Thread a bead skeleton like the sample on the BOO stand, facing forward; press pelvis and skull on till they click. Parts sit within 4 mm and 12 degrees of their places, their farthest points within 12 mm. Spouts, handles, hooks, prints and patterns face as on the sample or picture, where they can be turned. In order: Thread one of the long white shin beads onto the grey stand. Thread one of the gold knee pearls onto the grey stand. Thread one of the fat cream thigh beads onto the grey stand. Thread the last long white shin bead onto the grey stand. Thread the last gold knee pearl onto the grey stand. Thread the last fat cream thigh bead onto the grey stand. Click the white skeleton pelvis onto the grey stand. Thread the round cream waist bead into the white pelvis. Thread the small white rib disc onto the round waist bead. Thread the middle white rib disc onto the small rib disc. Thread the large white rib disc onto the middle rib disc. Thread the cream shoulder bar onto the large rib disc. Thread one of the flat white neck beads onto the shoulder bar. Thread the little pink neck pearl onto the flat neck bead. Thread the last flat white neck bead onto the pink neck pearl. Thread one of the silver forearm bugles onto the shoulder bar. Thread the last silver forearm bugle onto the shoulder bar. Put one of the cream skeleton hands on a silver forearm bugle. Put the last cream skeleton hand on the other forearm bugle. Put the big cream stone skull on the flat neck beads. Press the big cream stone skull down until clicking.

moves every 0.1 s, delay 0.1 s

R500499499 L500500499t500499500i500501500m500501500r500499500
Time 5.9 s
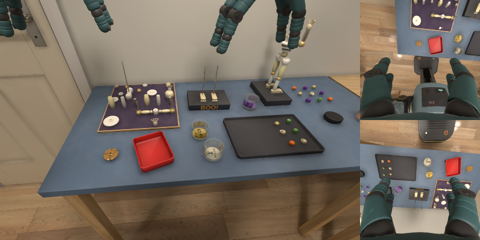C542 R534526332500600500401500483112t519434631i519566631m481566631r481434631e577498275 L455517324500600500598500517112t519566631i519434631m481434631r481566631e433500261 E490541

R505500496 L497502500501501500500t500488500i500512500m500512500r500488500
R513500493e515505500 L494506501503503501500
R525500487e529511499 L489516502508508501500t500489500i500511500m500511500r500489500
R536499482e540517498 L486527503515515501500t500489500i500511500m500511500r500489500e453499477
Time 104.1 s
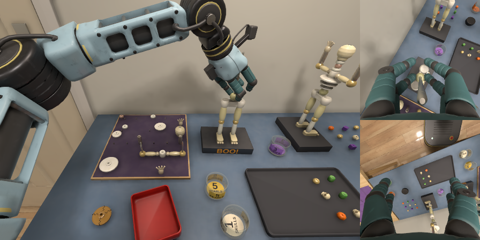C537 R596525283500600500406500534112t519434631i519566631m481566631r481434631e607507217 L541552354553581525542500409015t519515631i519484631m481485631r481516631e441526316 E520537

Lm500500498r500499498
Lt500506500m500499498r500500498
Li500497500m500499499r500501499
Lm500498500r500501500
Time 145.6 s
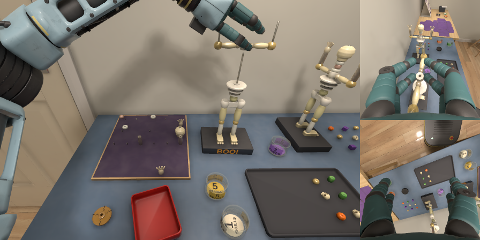C537 R596525283500600500406500534112t519434631i519566631m481566631r481434631e607507217 L539519353585551511513500401013t519515631i519485631m481485632r481515632e432524314 E520537

L500501499m500508497r500492497
L500503499
L500506499
L500507499
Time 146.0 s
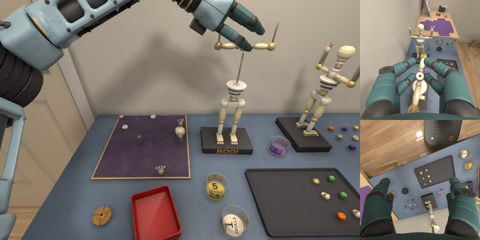C537 R596525283500600500406500534112t519434631i519566631m481566631r481434631e607507217 L539520353585551511513500401013t519515631i519485631m481485631r481515632e432524314 E520537

L499508499m500509497
L499510499
L499513499
L500520499r500492496
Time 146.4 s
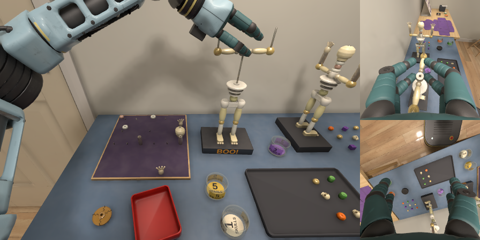C537 R596525283500600500406500534112t519434631i519566631m481566631r481434631e607507217 L539522353585551511513500401013t519515631i519485631m481485631r481515632e431525314 E520537

L499528499
L499533499r500491496e491511502
L499534499e491511501
L499530499m500509496
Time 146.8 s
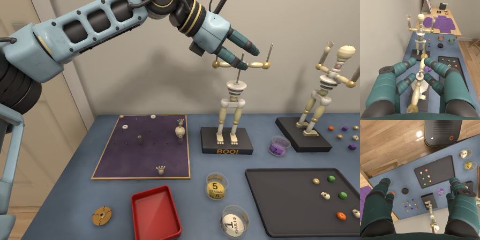C537 R596525283500600500406500534112t519434631i519566631m481566631r481434631e607507217 L539530353585551511513500401013t519515631i519485631m481485631r481515631e428529315 E520537

L499523499
L499515499
L499508499r500491497
hold
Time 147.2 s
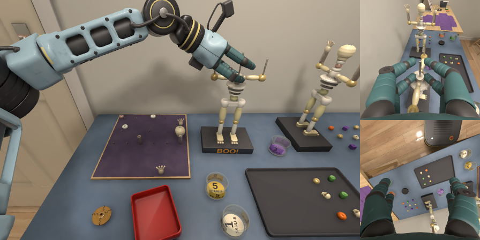C537 R596524283500600500406500534112t519434631i519566631m481566631r481434631e607506217 L539538353585551511513500401013t519515631i519485631m481485631r481515631e426531315 E520537

Lm500510497
hold
L499499499
Lt500506500i500494500m500503497r500497498
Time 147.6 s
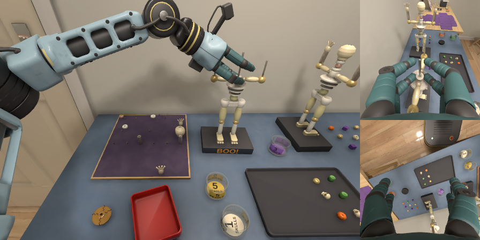C537 R596524283500600500406500534112t519434631i519566631m481566631r481434631e607506217 L539539353585551511513500401013t519515631i519485631m481485631r481515631e426531315 E520537

Lm500502497r500499498
L499499499499500500500m500501497r500500498
Lt500502500i500497500m500500499r500500499
L499497499t500501500r500501499
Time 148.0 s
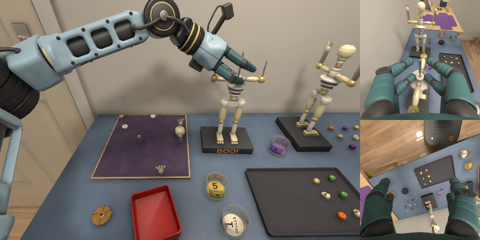C537 R596524283500600500406500534112t519434631i519566631m481566631r481434631e607506217 L539539353585551511513500401024t519520631i519480631m481484629r481517630e426531315 E520537

L499490499m500499500r500501500
L498480499m500498500r500502500
L493465498m500497501r500503501
L487454498m500496502r500504502
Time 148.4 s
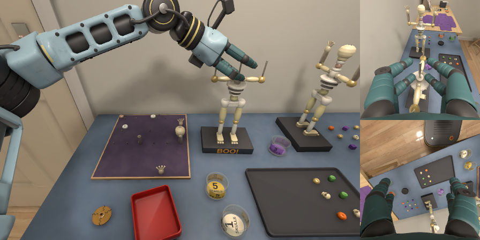C537 R596524283500600500406500534112t519434631i519566631m481566631r481434631e607506217 L539535353585551511513499401026t519521631i519479631m481483629r481518630e426531315 E520537

L475450496501497499500
L463456496501494499500r500502501
L452478499501487498500e462496481
L445502503501482497500e450506477
